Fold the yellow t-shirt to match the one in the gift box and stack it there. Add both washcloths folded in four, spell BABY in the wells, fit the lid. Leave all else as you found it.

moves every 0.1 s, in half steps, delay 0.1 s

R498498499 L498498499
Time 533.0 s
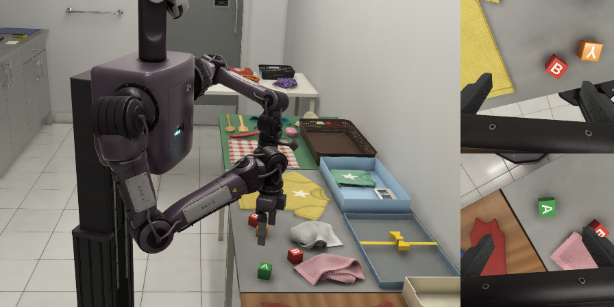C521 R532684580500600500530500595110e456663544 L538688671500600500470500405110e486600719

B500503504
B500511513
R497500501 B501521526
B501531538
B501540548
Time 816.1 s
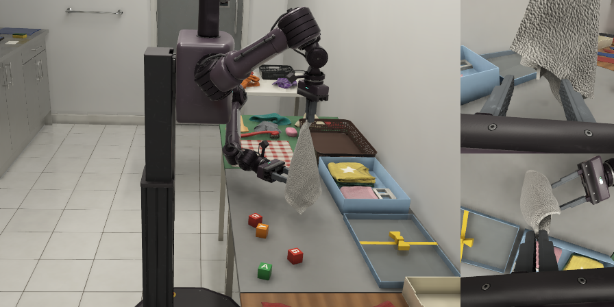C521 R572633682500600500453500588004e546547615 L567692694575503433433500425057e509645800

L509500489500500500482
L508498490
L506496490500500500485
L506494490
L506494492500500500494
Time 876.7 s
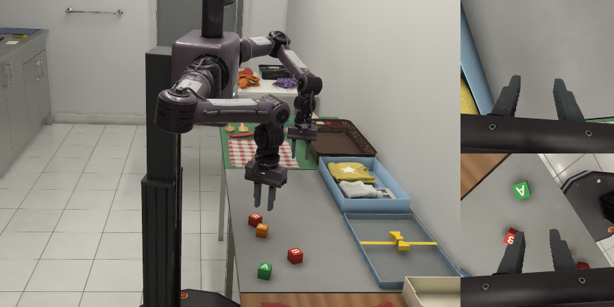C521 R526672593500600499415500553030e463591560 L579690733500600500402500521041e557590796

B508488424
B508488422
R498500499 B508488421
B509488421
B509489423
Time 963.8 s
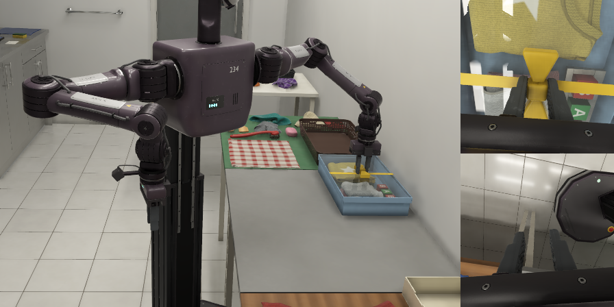C521 R455672566500600500468500595030e385591579 L638702738500600499600500505023e580588754

L497504501
L497504501
L497502501
L497502501
L498502499
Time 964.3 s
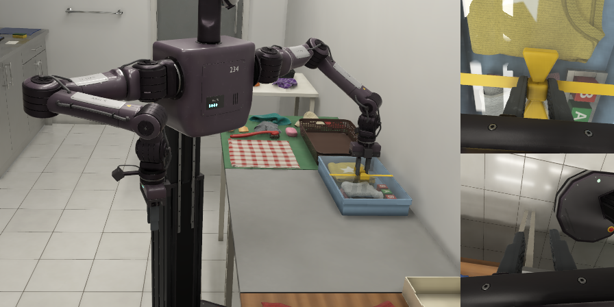C521 R455672566500600500468500595030e385591579 L638704738500600499600500505023e581589753

L496500498
hold
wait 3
L497504501
L497508501
L497510501
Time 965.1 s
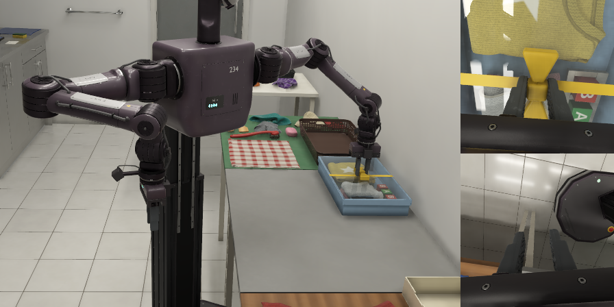C521 R455672566500600500468500595030e385591579 L638705738500600500600500506023e581589752

L497512501
L497514501
hold
L497516501
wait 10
L497518501
hold
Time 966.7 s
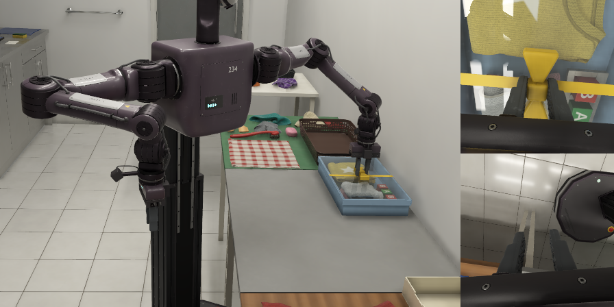C521 R454673566500600500468500595030e385591579 L638705738500600500600500506023e582589752

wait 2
L499508502500500500521
L499514502
hold
L497510501502500501523
L493496501
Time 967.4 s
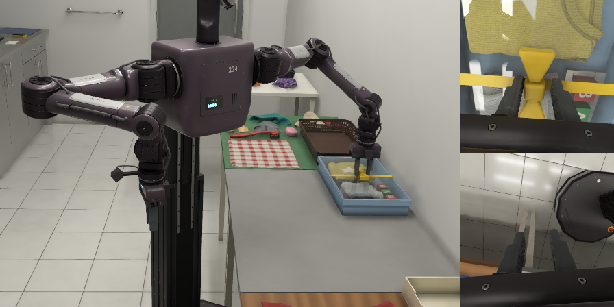C521 R454672566500600500468500595030e385591579 L639705737500600500600500506046e582589752

L492480503500500500500
L495464502
L493456501498500499504
L494458500500500500500
L490460498500498500505
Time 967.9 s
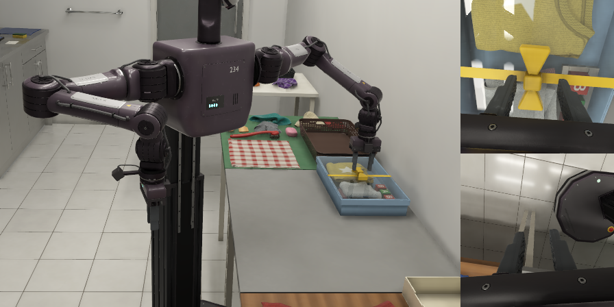C521 R455672566500600500468500595030e385591580 L637697738500600500600500506050e578587755

L468468483500490500500e470496520
L440474471500482500505e456500527
L426476465500478500500
L422474464500478500505
L425476463500478500500
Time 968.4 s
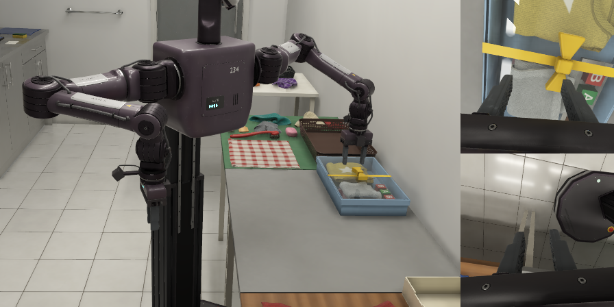C521 R455672566500600500468500595030e385591580 L623689730500600500598500521065e566585762

L426478463500478500505e458500519
L426478463500478500500e456504519
L428478460499478502500e467500512
L436484446499476502500e487504505
L447490429500472500505e515500495
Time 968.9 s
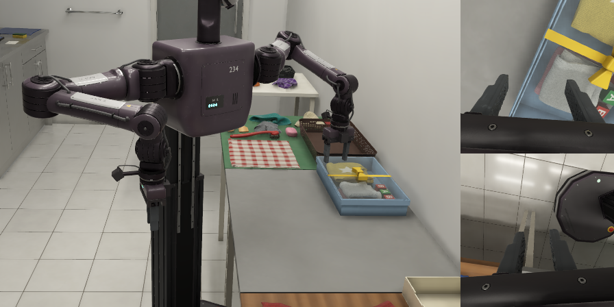C521 R455672566500600500468500595030e385591579 L605683720500600500592500540070e557585766

L453496420500472500500
L453496418499472502500
L453494418499470502500
L451494419500470500505e566498466
L450494421500472500500
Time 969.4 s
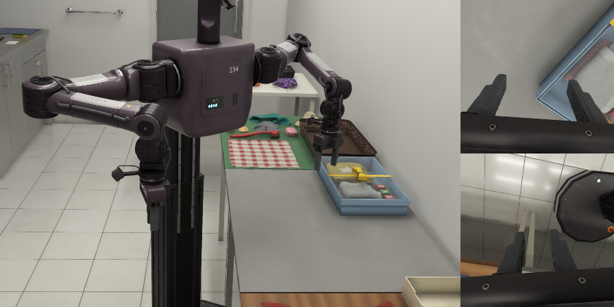C521 R455672566500600500468500595030e385591579 L591682696500600501576500565080e570585760

L453494425498474499500
L471496454498482499500
L491498485
hold
hold
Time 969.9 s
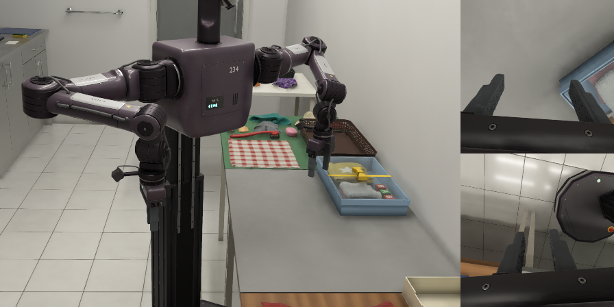C521 R455672566500600500468500595030e385591580 L585681685500600500567500574080e579587754

hold
hold
L502500501
hold
L499500502
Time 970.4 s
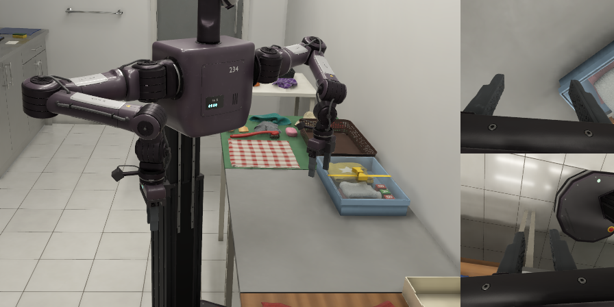C521 R455672566500600500468500595030e385591579 L585681685500600500567500574080e579587754

hold
hold
hold
hold
hold
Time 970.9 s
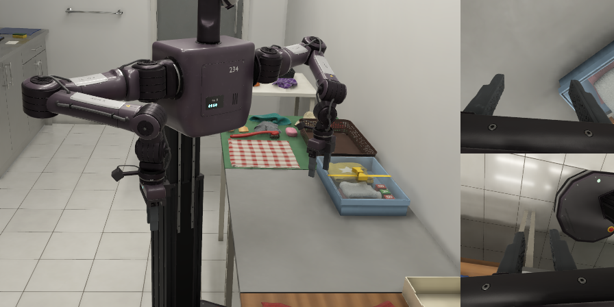C521 R455672566500600500468500595030e385591580 L585681685500600500567500574080e579587754

hold
hold
hold
hold
hold
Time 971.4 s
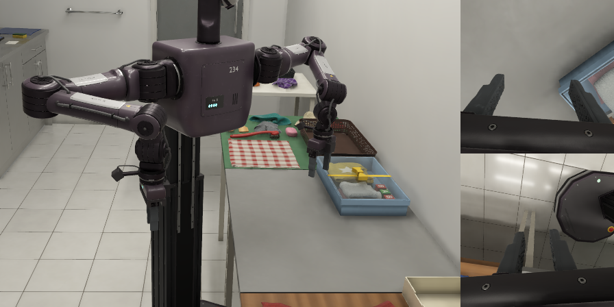C521 R455672566500600500468500595030e385591579 L585681685500600500567500574080e579587754

done
